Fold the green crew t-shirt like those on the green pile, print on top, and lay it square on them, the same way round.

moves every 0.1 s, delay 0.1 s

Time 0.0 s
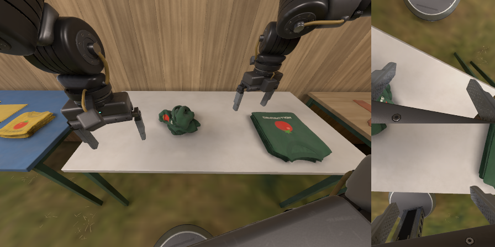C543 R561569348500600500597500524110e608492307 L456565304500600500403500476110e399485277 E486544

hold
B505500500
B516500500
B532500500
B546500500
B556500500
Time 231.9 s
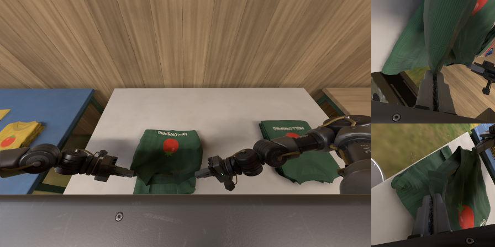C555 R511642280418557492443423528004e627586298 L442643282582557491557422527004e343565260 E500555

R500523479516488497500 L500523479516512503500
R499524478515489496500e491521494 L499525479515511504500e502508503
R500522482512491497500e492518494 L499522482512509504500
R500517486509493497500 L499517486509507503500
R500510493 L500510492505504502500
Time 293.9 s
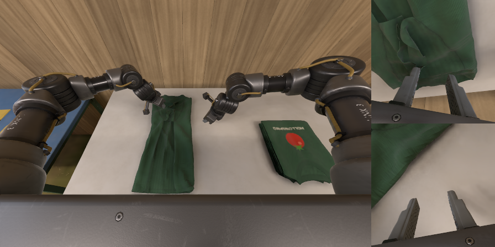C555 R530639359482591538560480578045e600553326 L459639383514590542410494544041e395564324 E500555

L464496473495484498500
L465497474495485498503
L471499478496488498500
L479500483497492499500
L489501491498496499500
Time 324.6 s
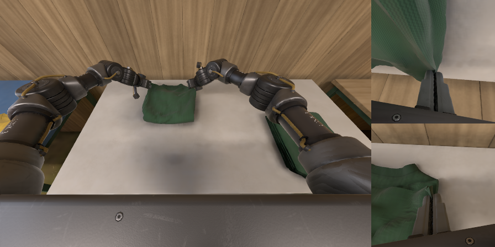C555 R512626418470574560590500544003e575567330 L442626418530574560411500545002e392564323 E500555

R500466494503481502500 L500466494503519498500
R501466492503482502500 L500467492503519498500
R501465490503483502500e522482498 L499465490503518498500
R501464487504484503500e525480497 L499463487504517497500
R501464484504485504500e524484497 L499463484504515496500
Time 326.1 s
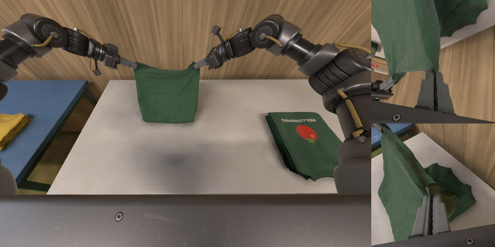C555 R512579390426559532539499592003e606546323 L441579391575559530463500593002e369542308 E500555

R500485480500494502500 L500485480500506499500
R500492489 L501492490
L500497497500502500500
R500500500500499500500
hold
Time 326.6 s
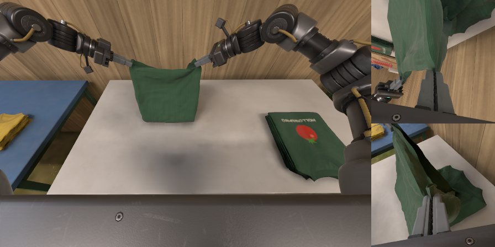C555 R512574384423557527532500595003e609546321 L441574384578558524470500595002e367541306 E500555

hold
L500500499
hold
hold
hold
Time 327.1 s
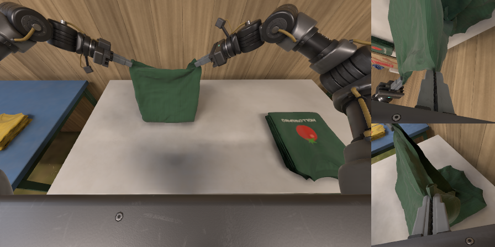C555 R512574384422557526532500595003e609546321 L441574384578558524470500595002e367541306 E500555

hold
hold
hold
hold
hold
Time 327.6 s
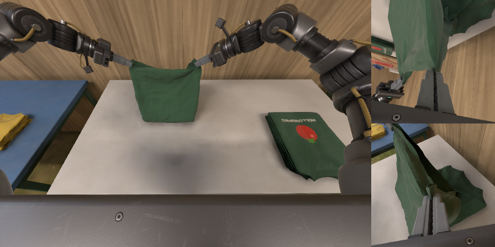C555 R512574384422557526532500595003e609546321 L441574384578558524470500595002e367541306 E500555

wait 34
R500502506500502500500 L500503506500498500500
R500506513500505500500 L500506513500496500500
R500512521499508499500 L500511521500493500500
R500516526499509499500 L500515527500490501500
R500518529500510499500 L501518529500489501500
R500519529500511500500 L501519529500489501500
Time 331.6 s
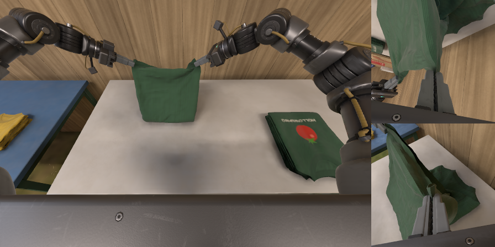C555 R512579392426558534542500591003e604548324 L441579393575558532460500592002e371544310 E500555

R500520527500512500500 L501521527500489500500
R500522526500512500500e488508506 L500522526500488500500
R500523525500512499500e487508505 L500523524499488501500
R499524524499512498500 L500524523499487502500
R500526521498513497500 L500525522499487503500
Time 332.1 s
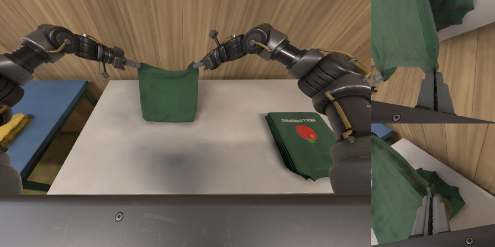C555 R512590406435559547559500581003e597553327 L441590407566559545443501582002e377550315 E500555

R500527520498513497500 L500528520498486503500
R500527519498513497500 L500528519497487503500
R500528517498513498500 L500528518497487502500
R499529516498513498500 L501528516498487502500
R499529514497513498500 L501529514498487503500
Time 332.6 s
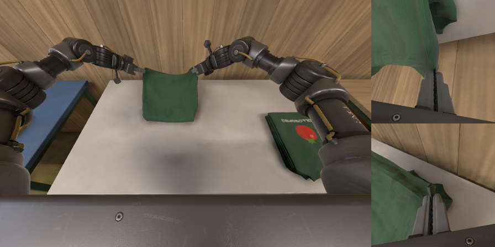C555 R512605417451564559577500564003e587559329 L442606417550565557424501566002e384557319 E500555

R499524511498510498500 L501524511498490503500
R500517507499507498500 L501518508499493502500
R500509503500504499500 L500509504500496501500e504500503
R501503501 Le500499500
hold
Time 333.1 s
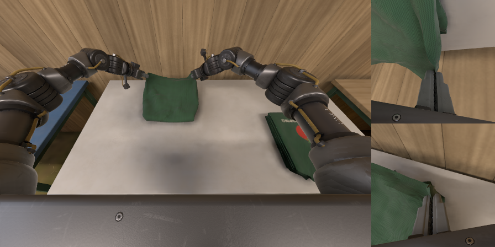C555 R512613420459567562583500555003e581563330 L442613421542567561418500557002e388559321 E500555

L500499499
hold
hold
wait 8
R499504501499502499500 L501504501499497500500
R498510503499505499500e490499502 L502510503499495500500
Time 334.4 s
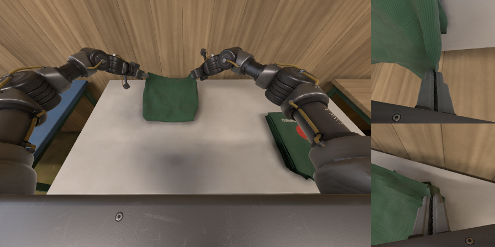C555 R512613420459567562583500555003e581563330 L442613421542567561418500557002e388560322 E500555

R497517505498508499500e484504502 L503517505498492501500
R498521507498510499500e481508501 L502522506498490501500
R497524506497511499500 L502524506498489501500
R499524505498511499500 L501524506498489502500
R499525504498510498500 L501525505497490502500
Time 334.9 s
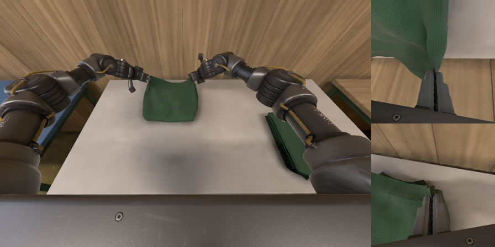C555 R510622423470570565591500542003e571567331 L443623423532570565410500544002e394565324 E500555

R501525504497510498500 L500524504497490501500
R501524504497510499500 L500525503497490501500
R501524503497509499500 L498524503497491501500
R501519502498507499500 L499519502498493501500
R501514501498505499500 L499514501498495501500
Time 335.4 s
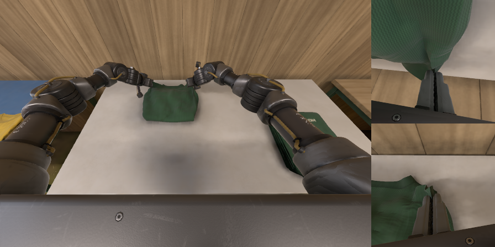C555 R511635425482573565596500527003e559572330 L443635426519574565404500529002e402571326 E500555

R501508500 L500508500499497501500
R500502500500501500500
L500500500
hold
hold
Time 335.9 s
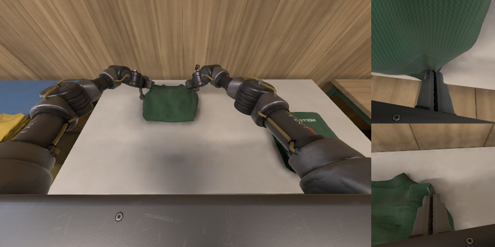C555 R511638425485574565597500523003e557572329 L442638426517574565403500525002e404572326 E500555

hold
R500493498500496500500 L500493498500503499500
R500485496501492501500 L500485496501508499500
R501475493502487501500 L499474492502513499500
R501469489502483501500e537483504 L499468489502517499500e475479494
R502464486502481501500 L499464486502519499500
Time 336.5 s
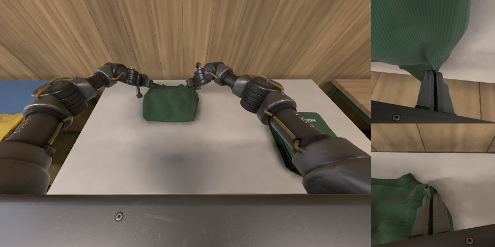C555 R511631423476573564594500535003e568569330 L442631424525573563407500537002e397567324 E500555

R501463484501480501500 L499464485502520499500
R501464483501480501500 L499463483502520499500
R500462482502480502500 L499462482502520498500
R501461481503481503500 L500462480502519497500
R501461479503482504500 L500461479503518496500
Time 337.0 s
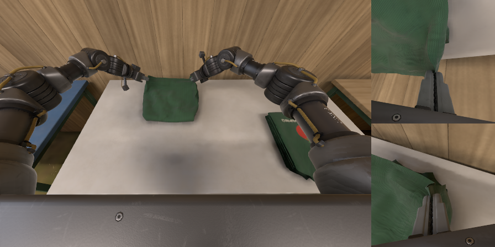C555 R511612415454570555577500564003e585560330 L442613416547570554425500566002e385557320 E500555

R501460477503482504500 L499461477503518496500
R500462475503482504500e525483495 L499461476503518496500
R500462474503482505500e525483493 L499462474503518496500
R500464471503483505500 L500464471503517495500e483482487
R500466469502483504500 L500466468502516496500
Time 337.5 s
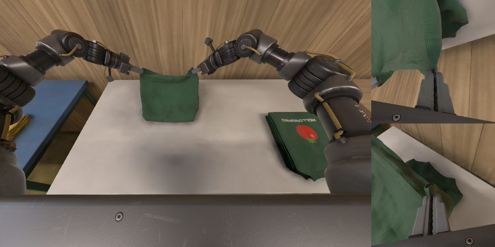C555 R512591401433563540551500586003e598551326 L441591402568563538451500587002e376548314 E500555

R500469466501484503500 L500469466501516497500
R500471463501485502500 L499471464501516498500
R500473462501485502500 L499474462500515498500
R500475461500485502500 L500476460500514498500
R500478461500486502500 L501478460500514498500
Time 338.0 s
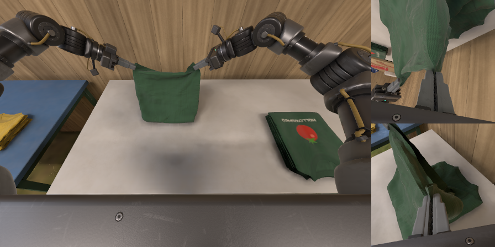C555 R511578385423559524530499596003e607546322 L441578386577560522472500596002e369541308 E500555

R499483466500489502500 L500483466500512498500
R500489474500492501500 L500488475500509498500
R500494486500495501500 L500494487
hold
hold
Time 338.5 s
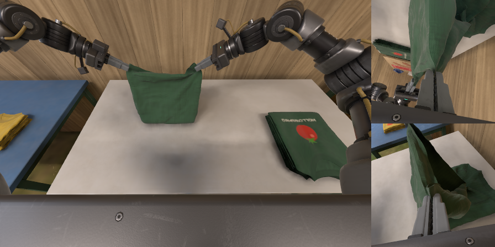C555 R511572372419557513515500599003e611545320 L441572373581557511487500599002e365539304 E500555

hold
hold
L500500499 B498500500
R500500500 B489500500
B474500500
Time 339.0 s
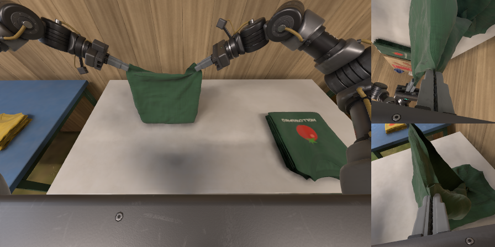C555 R511572372419557512515500599003e611545319 L441572373581557511487500599002e365539303 E500555

B458500500
B447500501
B444500501
B445500501
B455500500
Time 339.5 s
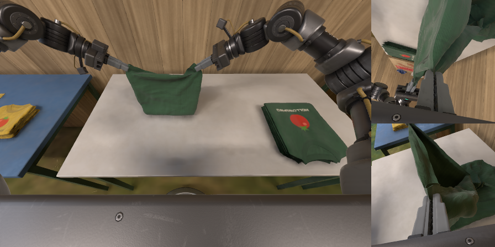C555 R511571373419557513515499599003e611545319 L441571373581557511487500599002e365539302 E500555

B468500500
B485500500
hold
hold
hold
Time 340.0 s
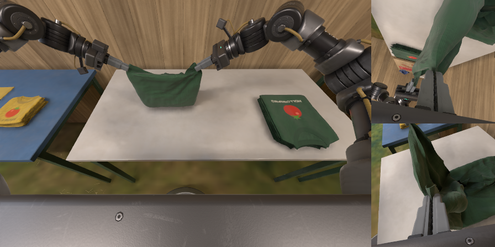C555 R511572372419557513515500599003e611545321 L441572373581557511487500599002e365539304 E500555

hold
hold
hold
hold
hold
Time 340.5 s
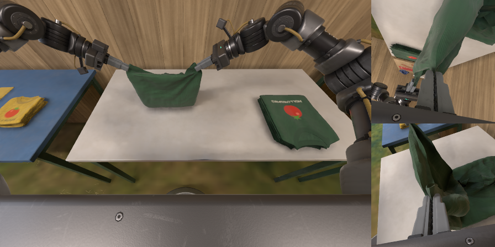C555 R511572372419557512515500599003e611545320 L441572373581557511487500599002e365539304 E500555

hold
hold
hold
hold
hold
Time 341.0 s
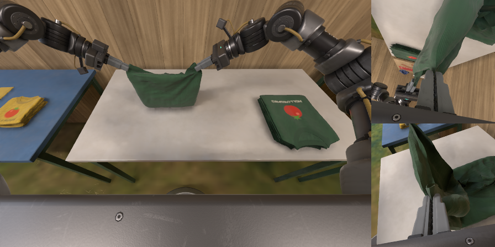C555 R511572372419557512515500599003e611545320 L441572373581557511487500599002e365539304 E500555

hold
R500505493500498500500 L500505493500502501500
R500512486500495499500 L500512486500505501500
R500521477500492498500 L500521477500508502500
R500526471500490497500 L500526471500510502500
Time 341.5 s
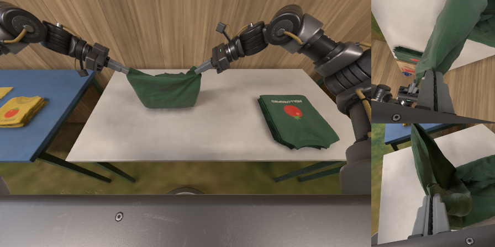C555 R511576368419558508509499600003e612547320 L441576368581558506492500600002e364541302 E500555

R500530468499489497500 L499530468500511502500
R501530468499489498500 L499531468500511503500
R501531469500489497500 L500531469500512503500
R501531470500489497500 L500531470500511504500
R500532470501489496500 L500532471500511504500
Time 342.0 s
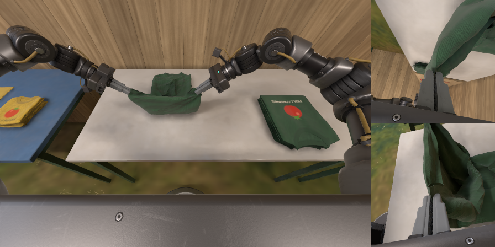C555 R511591352422562493491500600003e614554318 L440592353578562491511500599002e360546299 E500555

R500533470501490495500 L499533471501511505500
R500533471501490495500 L499533471501511505500
R500533472501489495500e496507502 L499532471501511505500e500504499
R500533472501488495500e493505503 L499533472501512505500e501503501
R500531473502487494500 L499531473502513506500
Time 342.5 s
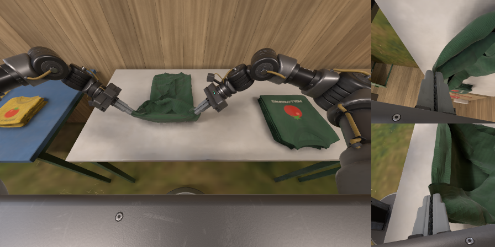C555 R511608338430569480472499596003e613559319 L440608339569569478530500595002e360549298 E500555

R501528475503485493500 L499528475503515507500
R501523479505483492500 L500524479505516508500
R501520482505483492500 L500520482506517508500
R500519483505483492500 L500519483506518508500
R499518484505483492500 L500517484505518508500
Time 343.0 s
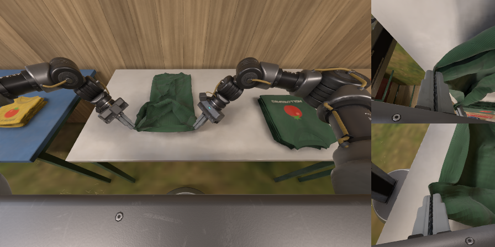C555 R511620327447578468447498585003e604558323 L440620328552579467555498583002e364549304 E500555

R500516486506482492500 L500516485505517508500
R500515486506482492500 L500515486506517508500
R500515486506483493500 L499515487506518507500
R500514487506483494500 L500514488506518506500
R501514488506482495500 L500513488506518505500
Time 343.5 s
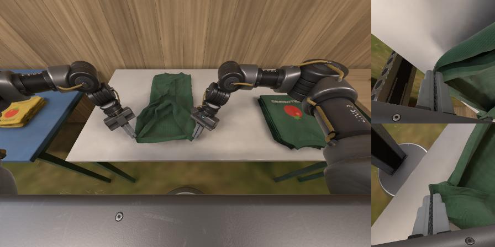C555 R511628320468587463424499564003e591555329 L439628321531587463578499562002e371548311 E500555

R500513489506482496500 L500513488506518504500
R500512489506482497500 L499513489506518503500
R500512489506482498500 L500512489506518502500e511498509
R500511490507481498500 L500511490506519502500e512497510
R500511491507481498500 L500510491506519502500e512494511
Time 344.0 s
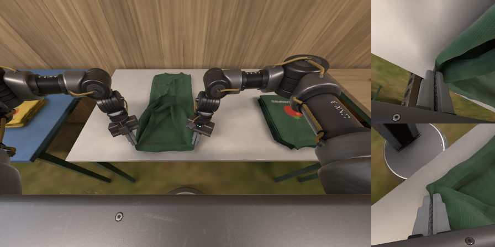C555 R511635314486593466406498533003e580554331 L439635315513593466595498531002e377548315 E500555

R500510491506482498500 L500511491506518502500e514493510
R500510491506482498500e478494503 L500510491506518502500e515494510
R500509492506482498500e477489502 L500509492506518502500e512497510
R500507494505485498500e478486503 L500506494505515501500
R500505496504489499500e485490501 L500505496504511501500
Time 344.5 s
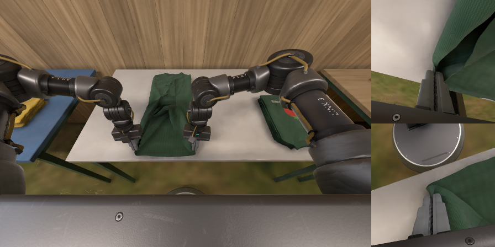C555 R510639311497596472400499506003e569550333 L439639312503596472600499504002e384546320 E500555

R500502498502494500500e493493501 L500502498502506501500
L500501499
hold
hold
hold
hold
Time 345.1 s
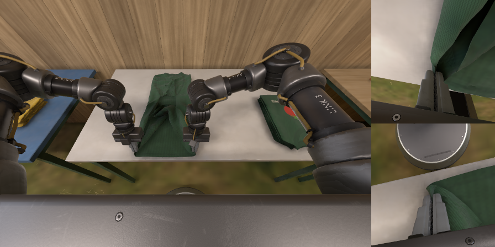C555 R510640310499597474400499501003e567548333 L439640311500597474600499499002e385546321 E500555

hold
L500500499
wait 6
R500500500500500500510 L500500499500500500511
hold
hold
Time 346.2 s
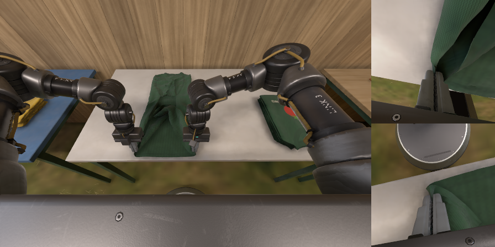C555 R510640310499597474400499501003e567548333 L439640311500597474600499499012e385546320 E500555

hold
R500499500500500500513 L500500500500500500513
hold
hold
hold
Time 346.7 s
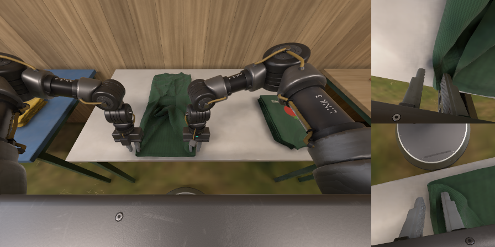C555 R510640310499597474400499501026e567548333 L439640311500597474600499499026e385546320 E500555

L500499500
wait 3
R502493500500504500503 L499493500500497500503
R504485500500508499506 L498485501500493500506
R506478501500512499500 L495478501500487500500
R508475501500515499500 L493475501500484501500
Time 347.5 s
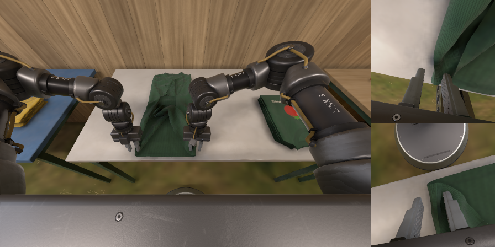C555 R511636310497597474400500508032e571545332 L438636311502597474600499505032e382543318 E500555

R509477502499518501500 L491477502500482500500
R509480502499518502500 L491479503499482498500
R510482503499518502500 L491482503498482497500
R510483504499518502503 L490483503499482498503
R512484504498518502500 L488485503499482498500
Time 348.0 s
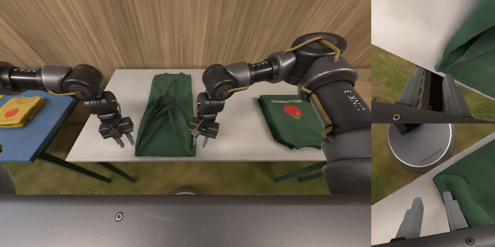C555 R516625312488596475407498538032e585541330 L434625312512596475593497536032e370538309 E500555

R513486503498518503500 L487486503499482498500
R513488504499518503500 L487488504499483498500e481495478
R513489505499517502500 L486489505499483498500
R514491506499517502500 L485491506499482497500
R515493506499517502500 L484493506499482497500
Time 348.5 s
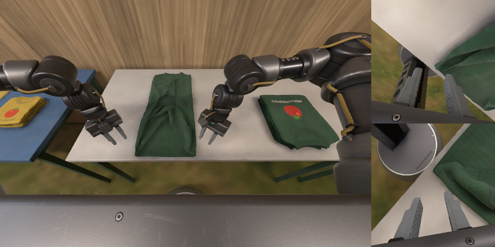C555 R522619314476595479424495564035e600540325 L427619314523595479578495563035e360537297 E500555

R513496504499515502500 L486496505499486498500
R510498503499511502500e518499491 L490498503499490499500
R506500502 L495500502
R502500501500502500500 L498500501500498500500
hold
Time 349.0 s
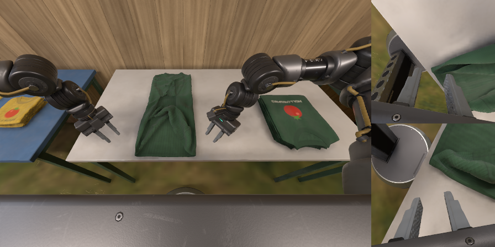C555 R527618316470594483437494578035e608540322 L422618316529594482565494576035e355538291 E500555

hold
hold
R494503502501501499500 L505503500500499501500
R487505504501502498500 L511506501501498502500
R477509506501503496500 L517510501501497504500
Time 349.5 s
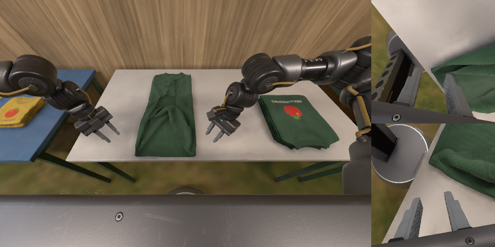C555 R526618316471594484438494579035e604540323 L423618317529594483564495577035e356538293 E500555

R471511508501504495503 L521512502502496505503
R467513508502504494500 L523513501502495506500
R468512508502505494500 L524513501502495505500
R468512508502505494500 L524513501502495505500
R468512508502505495500 L524514501502495506500e529501529
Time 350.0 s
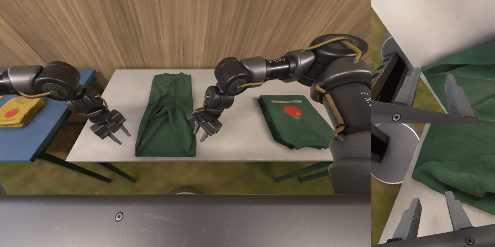C555 R511624320479597488444498583038e583542331 L434625317521597488558497581038e366540305 E500555

R468512508503505495500 L524514501502495506500
R469512508503505495500 L523513501502495506500
R474510507502504495500 L519510501502496504500
R481507505501503496500 L514507500501497503500
R490503502 L508504500
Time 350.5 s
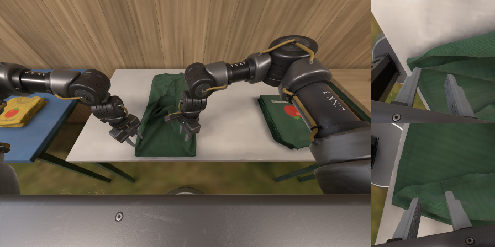C555 R497630324487599492450500587038e562544332 L445631318513599492552500586038e380542317 E500555

R496501500
hold
hold
hold
R500504500 L499503499
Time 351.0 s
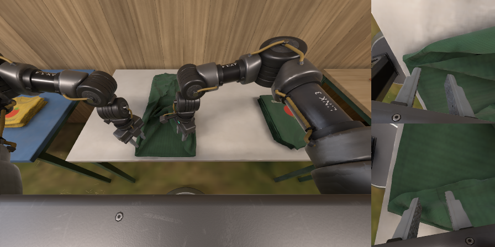C555 R495630325488599493451500587038e561544333 L446631318512599492551500586038e381542318 E500555

R500508500 L499508498
R500514501 L500513498
R500517501e498510500 L500516498
R500520501e497510500 L500518497
R500520500 L499518497
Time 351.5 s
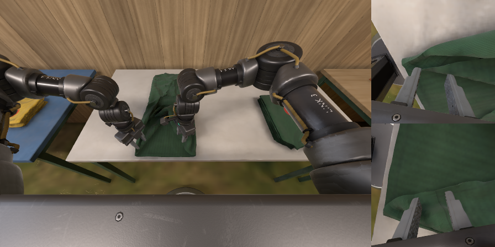C555 R495636325488599493451501587038e560548333 L446637317512599492551500586038e381547318 E500555

R500516500 L500514498
R500512500 L500511498
R500506501
L500502499
R500500500
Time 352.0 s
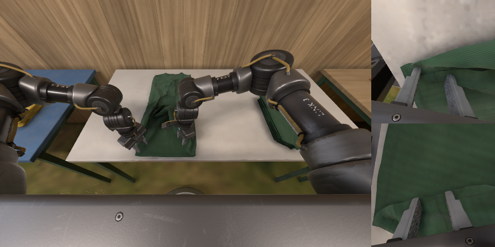C555 R495643325488599493451501587038e560552333 L446643316512599492551500586038e382551318 E500555

hold
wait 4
R500500500500500500490 L500500500500500501490
hold
hold
hold
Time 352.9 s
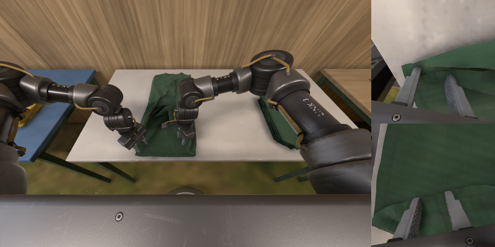C555 R495643325488599493451500587028e560552333 L446643316511599493551501586029e382551319 E500555

hold
hold
R500500500500500500490 L500500500500500500490
hold
hold
hold
